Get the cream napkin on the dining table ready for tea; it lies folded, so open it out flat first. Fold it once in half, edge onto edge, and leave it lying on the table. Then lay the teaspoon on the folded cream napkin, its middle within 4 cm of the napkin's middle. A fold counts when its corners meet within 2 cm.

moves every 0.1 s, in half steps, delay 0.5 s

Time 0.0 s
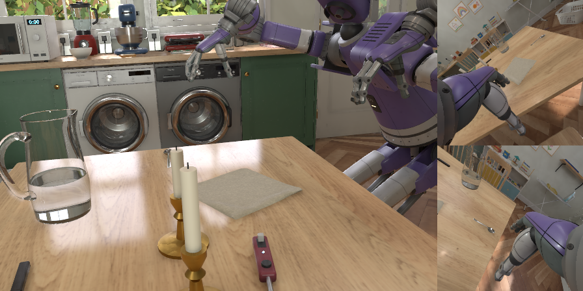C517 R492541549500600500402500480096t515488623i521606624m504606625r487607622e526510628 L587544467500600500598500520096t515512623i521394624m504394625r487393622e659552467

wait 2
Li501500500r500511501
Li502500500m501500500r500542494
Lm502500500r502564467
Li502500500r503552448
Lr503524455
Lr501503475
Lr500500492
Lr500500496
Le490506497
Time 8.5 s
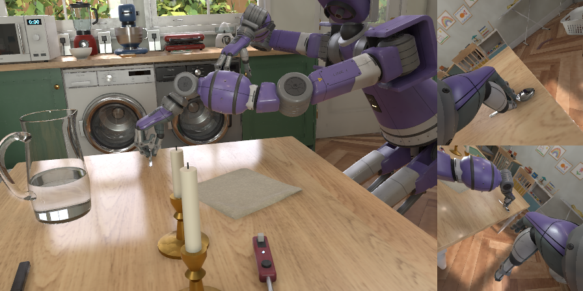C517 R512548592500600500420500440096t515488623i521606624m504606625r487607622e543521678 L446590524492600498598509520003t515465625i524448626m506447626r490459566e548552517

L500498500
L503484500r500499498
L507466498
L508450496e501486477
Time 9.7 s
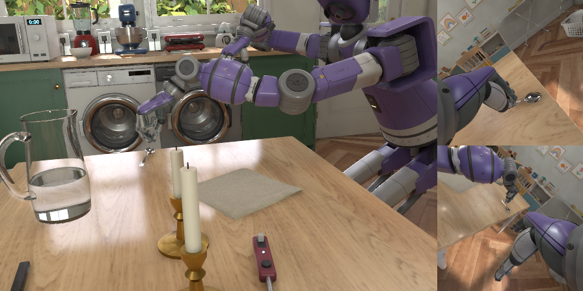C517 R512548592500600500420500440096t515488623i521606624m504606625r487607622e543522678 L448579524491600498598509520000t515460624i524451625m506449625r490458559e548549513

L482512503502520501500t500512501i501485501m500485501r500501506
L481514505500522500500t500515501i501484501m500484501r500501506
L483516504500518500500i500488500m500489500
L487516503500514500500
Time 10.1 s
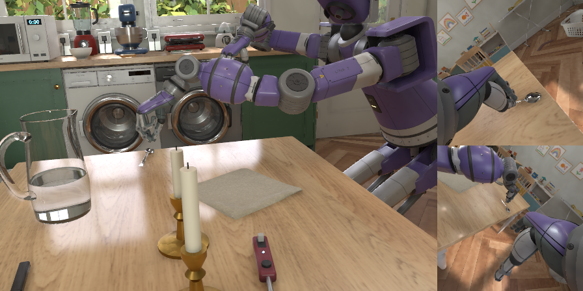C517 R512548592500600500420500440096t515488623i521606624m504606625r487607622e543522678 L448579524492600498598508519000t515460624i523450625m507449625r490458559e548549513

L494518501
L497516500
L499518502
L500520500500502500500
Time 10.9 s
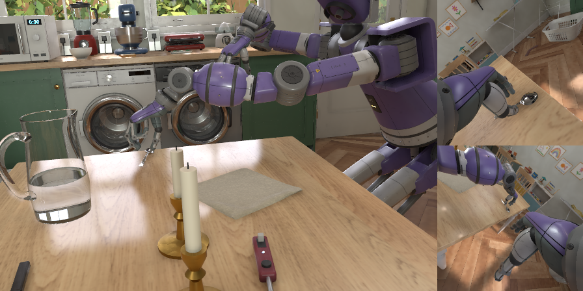C517 R512548592500600500420500440096t515488623i521606624m504606625r487607622e543522678 L443586525492600500600508501028t515475624i524432626m507432625r490460566e545544519

hold
hold
hold
L501502493t500494500i500507500m500505500
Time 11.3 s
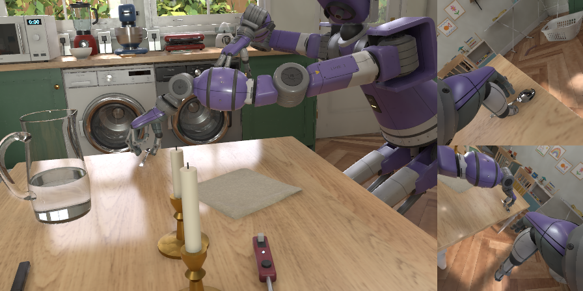C517 R512548592500600500420500440096t515488623i521606624m504606625r487607622e543522678 L443590525492600500600508500028t515475624i524432626m507432625r490460566e546546520

L500502490
Lt500494500i500507500m500505500
Lt500495500i500507500m500505500
L500500500t500496500i500507500m500505500
Lt500496500i500507499m500505500
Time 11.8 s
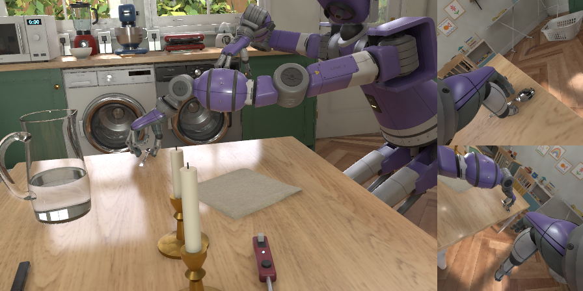C517 R512548592500600500420500440096t515488623i521606624m504606625r487607622e543522678 L443591524492600500600508500026t515474624i524433626m507432625r490460566e546546519

Lt500495500i500507499m500505500
Lt500495500m500505500
Lt500495500i499502500m500505500
Lt500498499m500501499
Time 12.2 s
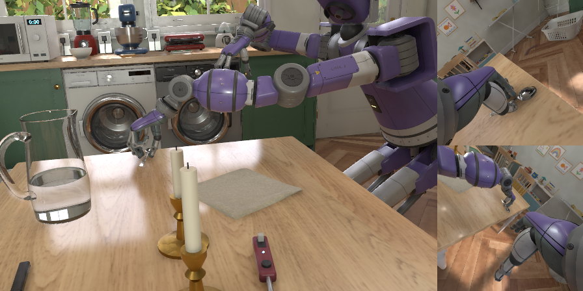C517 R512548592500600500420500440096t515488623i521606624m504606625r487607622e543522678 L443591524492600500600508500011t515467625i524443626m507439625r490460566e546546519

Lt501494498i499504499m499502499r500500499
Lt501493497m499503498r500500497
Lt501492498
Lr500500497
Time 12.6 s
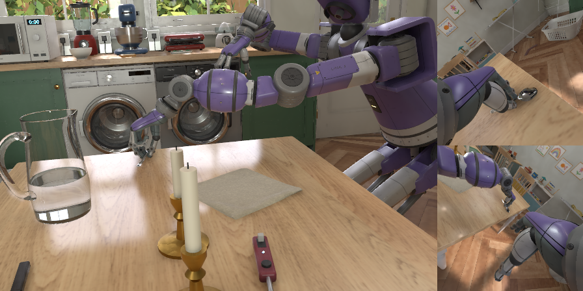C517 R512548592500600500420500440096t515488623i521606624m504606625r487607622e543522678 L443591524492600500600508500003t515464625i524448626m507444626r490460566e546546519

Li498504498r500500497
hold
L500498500
L503490500t501493498r500499498
L505480497
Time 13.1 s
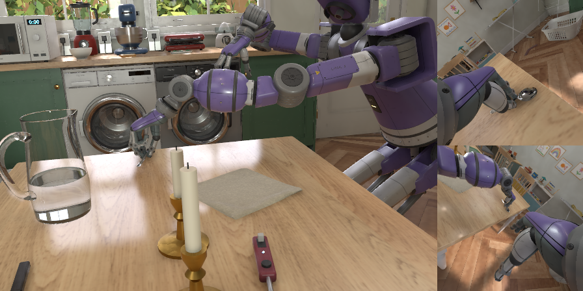C517 R512548592500600500420500440096t515488623i521606624m504606625r487607622e543522678 L443591524492600500600508500002t515463625i525448626m506444625r490460562e546546519

L508470496
L508462496
L510460498
L508462496
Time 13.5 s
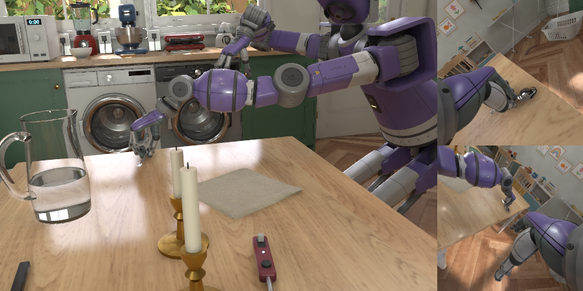C517 R511548592500600500420500440096t515488623i521606624m504606625r487607622e543522678 L443590524492600500600508500002t515463625i524448626m506445625r490459560e546546518

L505478497
hold
L500500500
hold
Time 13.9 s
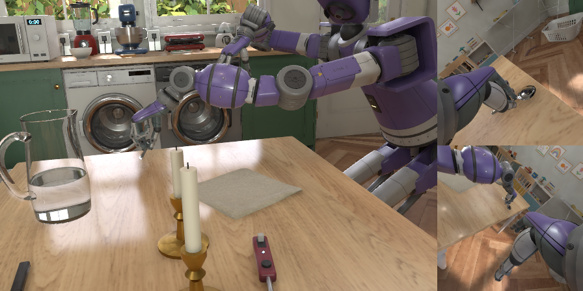C517 R512548592500600500420500440096t515488623i521606624m504606625r487607622e543522678 L445582523492600500600508500002t515463625i524448626m506445625r490459559e547547514

L503498497
L519492480
L539486459
L554478441
L563476433e546526419
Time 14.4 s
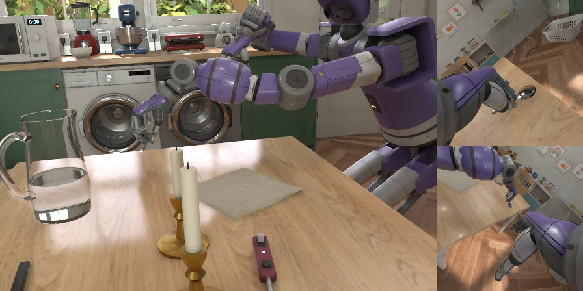C517 R511548592500600500420500440096t515488623i521606624m504606625r487607622e543522678 L446579522492600500600508500002t515463625i524448626m506445625r490459559e547546513

L568476427t500493498
L570480425501498498500
L571486424
L572492422501496496500
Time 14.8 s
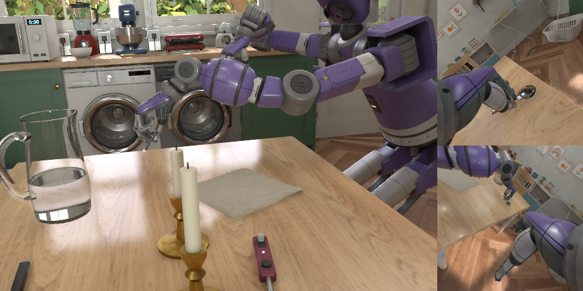C517 R511548592500600500420500440096t515488623i521606624m504606625r487607622e543522678 L452577516491600500600509500002t515463625i524448626m506445625r490459559e552552503

L572496422501496493500
L570500425501496493500
L569502422502494494500
L568502424501494496500
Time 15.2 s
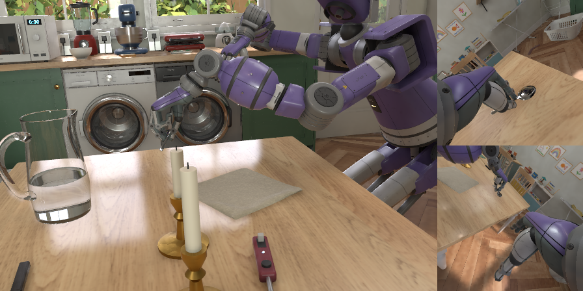C517 R511548592500600500420500440096t515488623i521606624m504606625r487607622e543522678 L467572500491600500600509501002t514463625i524448625m506445625r490459559e564556486

L571502421499494494500
L571502424501494493500
L570502425502496494500e566486461
L571502424501496496500
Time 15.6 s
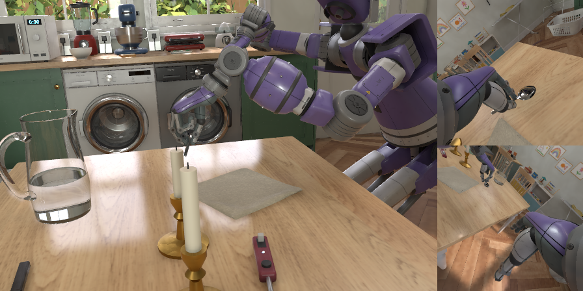C517 R512548592500600500420500440096t515488623i521606624m504606625r487607622e543522678 L482572484495600500600505505002t514463625i524448625m506445625r490459559e577558474

L571502424501494496500
L569502422499494494500
L569502422499494494500
L571502424502494494500
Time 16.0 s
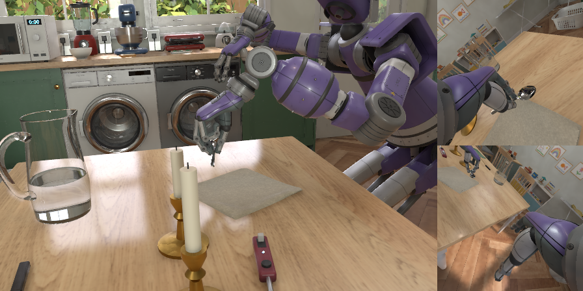C517 R511548592500600500420500440096t515488623i521606624m504606625r487607622e543522678 L498572467498600500600502509002t514463625i524448625m506445625r490459559e591557465

L571506424502494494500
L568510424499496494500
L569516422499496494500
L570520425501496496500
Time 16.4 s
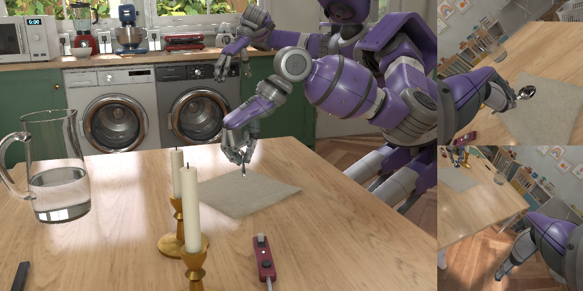C517 R511548592500600500420500440096t515488623i521606624m504606625r487607622e543522678 L514572450501600500599498513002t514463625i524448625m506445625r490459559e606553459

L568524427500496497500
L566526430498496496500
L557528441499496494500
L540530458
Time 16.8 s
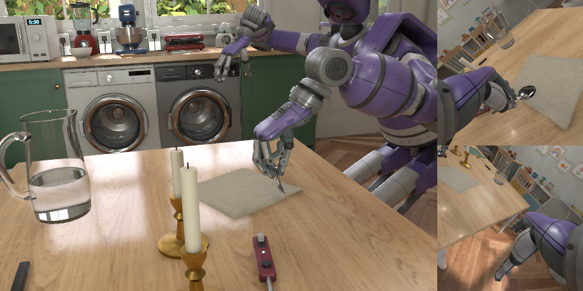C517 R512548592500600500420500440096t515488623i521606624m504606625r487607622e543522678 L529574433505600501598495517002t514463625i524448625m506445625r490459559e619547456

L524536473e513502503
L512540489e506510502
L503536497
L500530500
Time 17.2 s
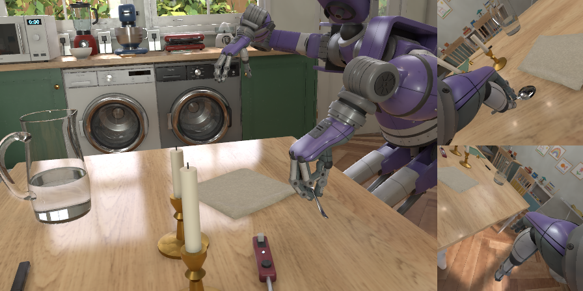C517 R512548592500600500420500440096t515488623i521606624m504606625r487607622e543522678 L544579417508600501598492519002t514463625i524448625m506445625r490459559e627543455

L500518500
hold
hold
hold
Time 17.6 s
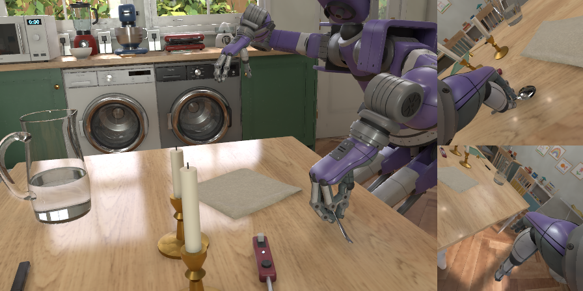C517 R512548592500600500420500440096t515488623i521606624m504606625r487607622e543522678 L549587412509600502598491520002t514463625i524448625m506445625r490459559e628545456

Lt500497499i500502500m500501500
Lt501500500i500501500m500501500
Lt500501500i500499500m500499500
Lt500501500i500498500m500498500
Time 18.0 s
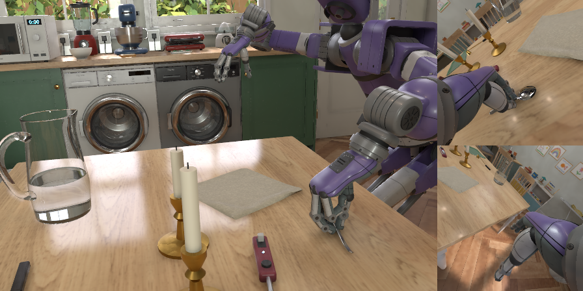C517 R512548592500600500420500440096t515488623i521606624m504606625r487607622e543522678 L549591412509600502598491520002t514463625i524448625m506445625r490459559e628546456

Lt500502500i500497500m500497500
Lt500503500i500497500m500497500
Lt500507500i500488500m500492500r500501503
Lt500508500i500487500m500490500r500501505
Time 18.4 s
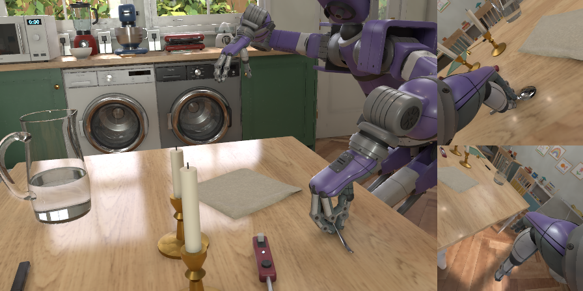C517 R512548592500600500420500440096t515488623i521606624m504606625r487607622e543521678 L549591412509600502598491520003t514464625i524448626m506445625r490459559e628546456

Lm500493500r500501505
Lr500500504
hold
hold
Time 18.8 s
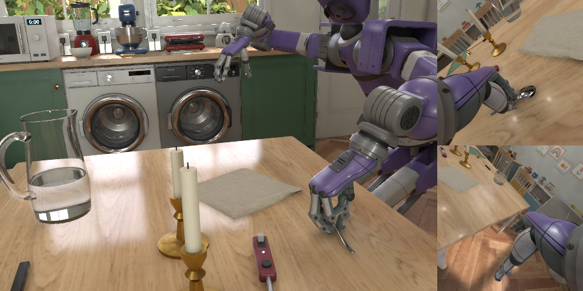C517 R512548592500600500420500440096t515488623i521606624m504606625r487607622e543521678 L549591412509600502598491520009t514467625i524445626m506441625r490459559e628546456

hold
hold
hold
hold
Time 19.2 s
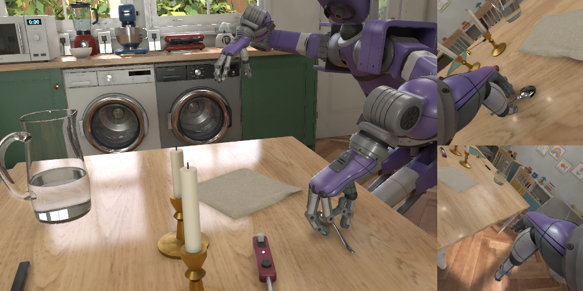C517 R512548592500600500420500440096t515488623i521606624m504606625r487607622e543522678 L549591412509600502598491520026t514474625i524432626m506433625r490460565e628546456

Lr500500501
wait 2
L500478500
L497454503500498500500
L489442514499490502500
L478444526499480502500
L469464537499472502500
L466488542499468502500
L466498542499466502500e493498499
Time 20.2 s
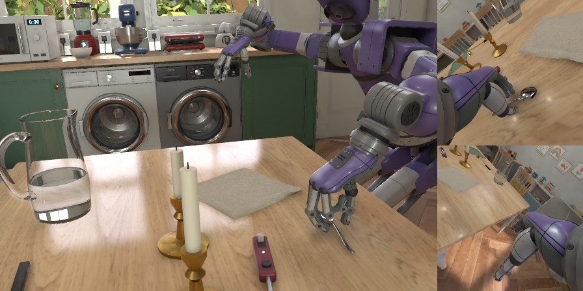C517 R512548592500600500420500440096t515488623i521606624m504606625r487607622e543521678 L549586412509600502597491521026t514474625i524432626m506433625r490459566e628544456

L466498542499466502500
L464500543499464502500
L464500543497464503500
L466500542497466503500
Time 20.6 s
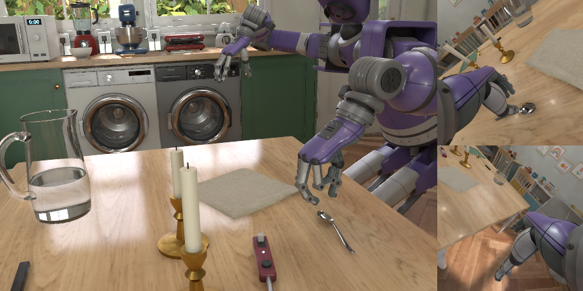C517 R512548592500600500420500440096t515488623i521606624m504606625r487607622e543521678 L542578420508600502592492539026t514474625i524432626m506433625r490459566e629539455

L466500542499466502500
L466498542499466502500
L466498542499464502500
L467498540499466502500
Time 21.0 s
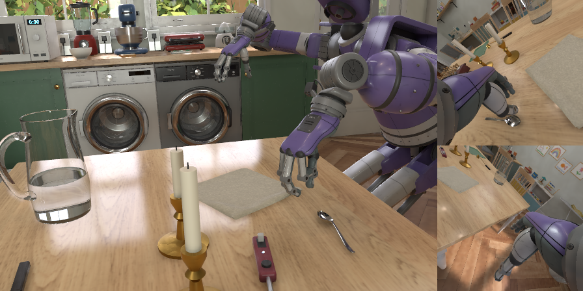C517 R512548592500600500420500440096t515488623i521606624m504606625r487607622e543521678 L534578430505600502576495565026t514474625i524432626m506433625r490459566e624544455

L466500542499466502500
L464500543496466502500
L466500542496466502500
L466500542499466502500
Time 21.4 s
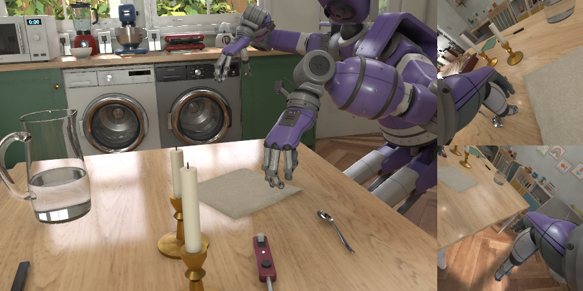C517 R511548592500600500420500440096t515488623i521606624m504606625r487607622e543521678 L527577438504600502559496581026t514474625i524432626m506433625r490459566e612552458

L466500542499466502500
L463498545497466500500e441478518
L463498545497468500500e452436499
L468498539499470502500e458422497
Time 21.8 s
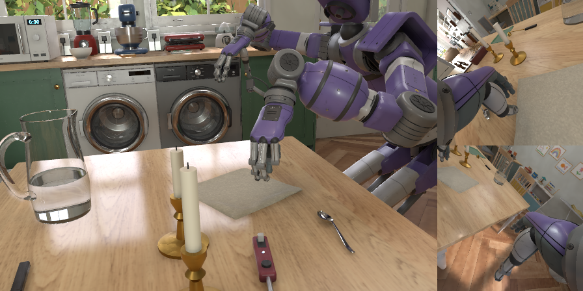C517 R512548592500600500420500440096t515488623i521606624m504606625r487607622e543521678 L520577447502600500535499594026t514474625i524432626m506433625r490459566e597558463

L473500532499474502500e463432504
L485500519499484502500e479458503
L495500506
hold
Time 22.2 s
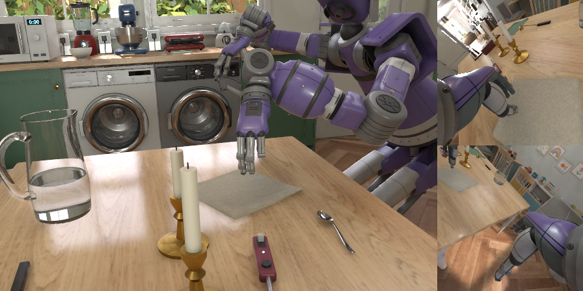C517 R511548592500600500420500440096t515488623i521606624m504606625r487607622e543522678 L511577457501600499510501599026t514474625i524432626m506433625r490459566e584553467

hold
Lt501500499
Lt501503500i500496501m500502498
Lt500514502i498484502m499514488
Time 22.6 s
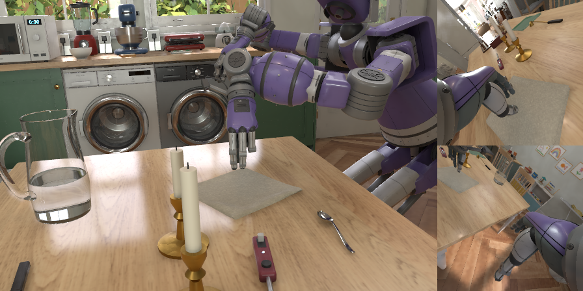C517 R511548592500600500420500440096t515488623i521606624m504606625r487607622e543522678 L508576461500600498497502600026t514474625i524432626m506433625r490459566e579543468

Lt500527501i495471500m499521471
Lt500532498i495469497m500521460
Lt500525497i494478496m501509467
Li495489497m501502479
Lm501500490
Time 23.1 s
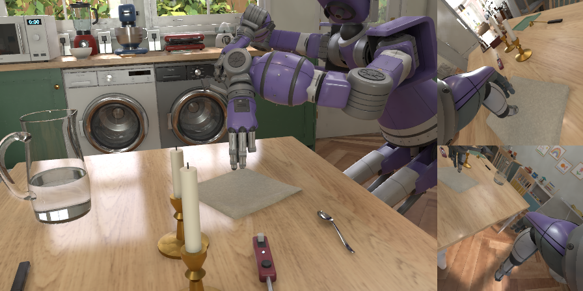C517 R512548592500600500420500440096t515488623i521606624m504606625r487607622e543522678 L508577461500600498497502600031t515478625i524427627m506438622r490459566e579543468

Lm500500495
Lt501494501i500502501
L502510501t500488501i500508502
L502520501t500485501i500511502
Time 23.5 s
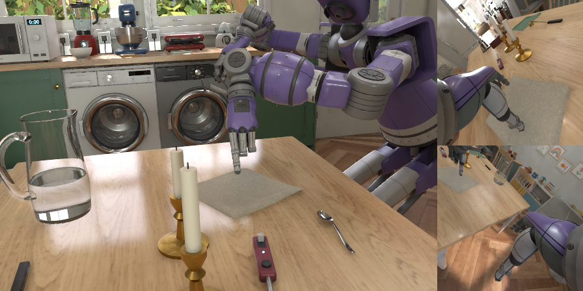C517 R512548592500600500420500440096t515488623i521606624m504606625r487607622e543522678 L508577461500600498497502600070t515511623i516394624m506457578r490459566e579543468

L502524501500502500500t500487500i500512501
L503522500t500495500i500512500
L504524501500502500500t500497500i500503500
L503524500500502500500t500492500i500504500m500500499r500500499
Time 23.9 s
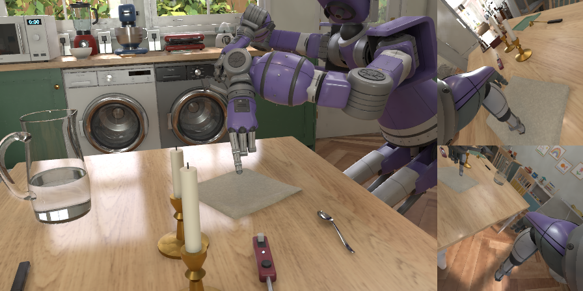C517 R512548592500600500420500440096t515488623i521606624m504606625r487607622e543522678 L508577461500600498497502600064t515506624i515397625m506457574r490459566e579544468

L503522500500502500500t500497500i500501500m501500500
L503522500500502500500i500503500m501500500
L502516501t500500501i500501500m500500501
Lt500495500i500505500m500500499
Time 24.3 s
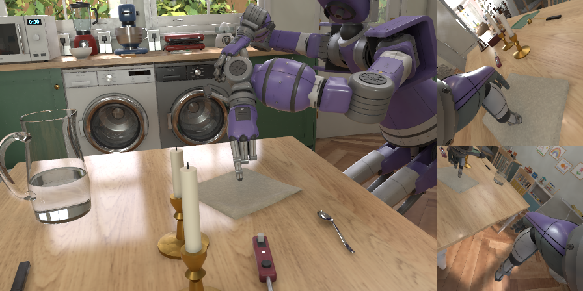C517 R512548592500600500420500440096t515488623i521606624m504606625r487607622e543522678 L509583462500600498499502600046t515495624i515411626m506457574r490459566e580546468

Lt500501500i500502500m499500500r500500501
Lt500498500i500502500m500500499r499500500
Lt500503500i500499500m500500501r500500501
L500504500t500502500
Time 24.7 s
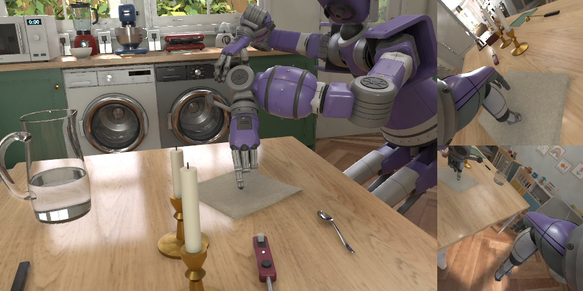C517 R512548592500600500420500440096t515488623i521606624m504606625r487607622e543522678 L509587462500600498500502600041t515491625i515413626m507457574r490459565e581548467

L500510500
L500514500
L500512500
L500512500
L500512500
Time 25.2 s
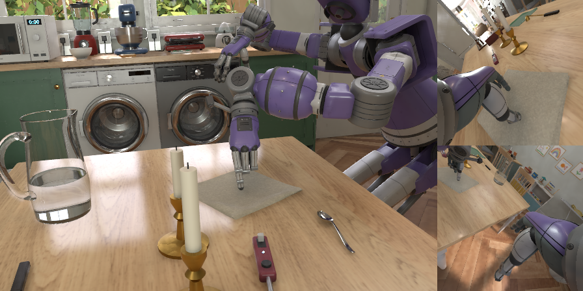C517 R512548592500600500420500440096t515488623i521606624m504606625r487607622e543522678 L509587462500600498500502600040t515490625i515415626m506457574r490460566e581548467

hold
hold
L500506500
L500510500
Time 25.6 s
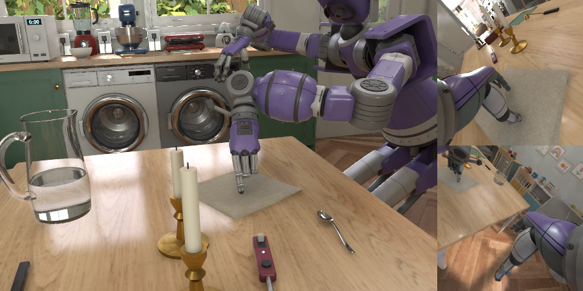C517 R512548592500600500420500440096t515488623i521606624m504606625r487607622e543522678 L509590462500600498500502600040t515491625i515415626m506457575r490460566e582549468

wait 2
L509508502498514499500
L516506506498526499500t501501500
L521506507498534499500e542490475
L522506508500536500500
L522506508500538500500t498501500
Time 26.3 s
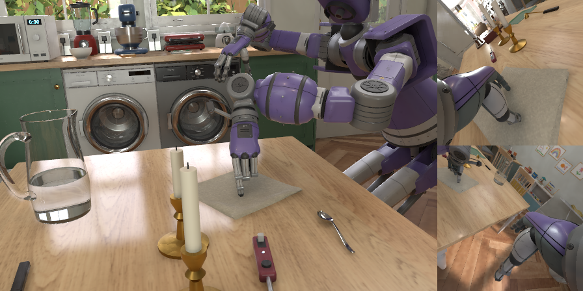C517 R512548592500600500420500440096t515488623i521606624m504606625r487607622e543522678 L509591462500600499500501600041t514491625i515415626m506457575r490460566e582550468

L522506508498538499500t497501500
L522506508498536499500
L522506508500536500500
L522506508500538500500t497501500
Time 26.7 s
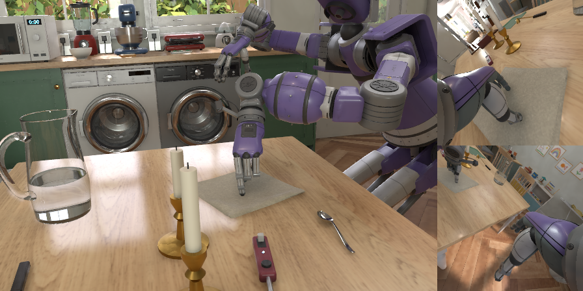C517 R512548592500600500420500440096t515488623i521606624m504606625r487607622e543522678 L512591463499600499520501598041t517491624i515415626m506457575r490460566e590548463

L522506508498538499500
L522506508498536499500t497501499
L522506508500536500500
L522506505500536500500
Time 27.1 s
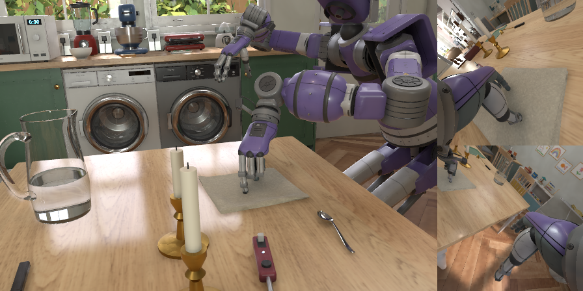C517 R512548592500600500420500440096t515488623i521606624m504606625r487607622e543522678 L517591465499600499548501588041t516491624i515415626m506457575r490460566e600546459

L521504507500538500500
L522504508500538500500
L522504508500536500500
L522504508500538500500t500502501
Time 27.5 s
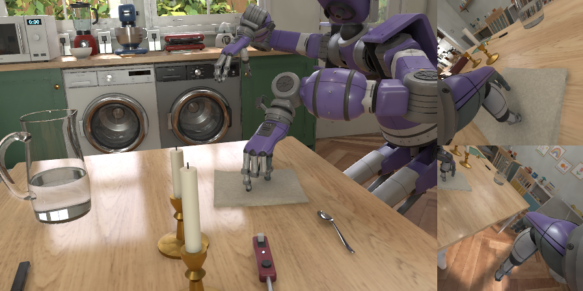C517 R512548592500600500420500440096t515488623i521606624m504606625r487607622e543522678 L521591466499600499568501574040t514491624i515415626m506457575r490459566e610542456

L522504508502538501500
L522504508502538501500t501502501i500501499
L522506508500536500500
L522506508500536500500
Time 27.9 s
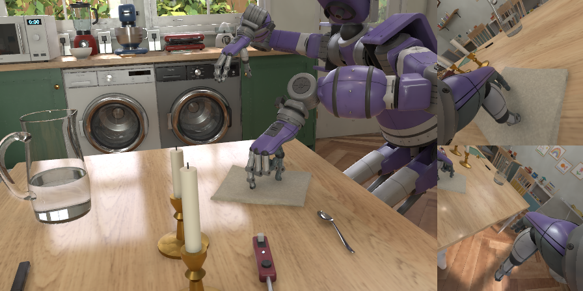C517 R512548592500600500420500440096t515488623i521606624m504606625r487607622e543522678 L525591468499600499585502552041t514491623i515414626m506457575r490459566e619538454

L522506508500538500500i500499500
L522506505500538500500
L522506505500536500500
L523506506500536500500
